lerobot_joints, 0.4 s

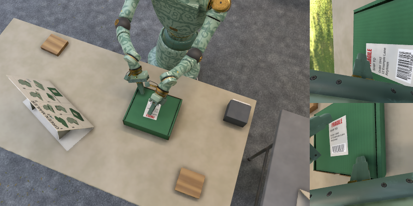R joints 74 3 -50 68 71 -83 57, 683 47 825, 39 47 -79, 30 -88 -37, 0. L joints 64 -3 -9 68 28 -82 -65, 784 149 850, 73 -12 -68, -67 10 -74, 0. Torso joints 195. Base. Camera 1245 391 2140, -37 -17 -91, -45 89 1
{"right_j1.pos": 73.9, "right_j2.pos": 3.2, "right_j3.pos": -49.6, "right_j4.pos": 67.9, "right_j5.pos": 71.3, "right_j6.pos": -82.9, "right_j7.pos": 57.0, "right_grip.pos": 0, "left_j1.pos": 63.8, "left_j2.pos": -3.2, "left_j3.pos": -8.5, "left_j4.pos": 68.3, "left_j5.pos": 27.8, "left_j6.pos": -81.9, "left_j7.pos": -65.0, "left_grip.pos": 0, "t1.pos": 195.0, "forward.pos": 0.0, "left.pos": 0.0, "turn_left.pos": 0.0}

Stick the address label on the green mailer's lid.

{"right_j1.pos": 73.7, "right_j2.pos": 2.8, "right_j3.pos": -49.7, "right_j4.pos": 66.5, "right_j5.pos": 70.9, "right_j6.pos": -82.1, "right_j7.pos": 56.1, "right_grip.pos": 0, "left_j1.pos": 65.4, "left_j2.pos": -1.9, "left_j3.pos": -10.1, "left_j4.pos": 59.5, "left_j5.pos": 27.6, "left_j6.pos": -72.9, "left_j7.pos": -68.9, "left_grip.pos": 0, "t1.pos": 194.6, "forward.pos": 0.0, "left.pos": 0.0, "turn_left.pos": 0.0}
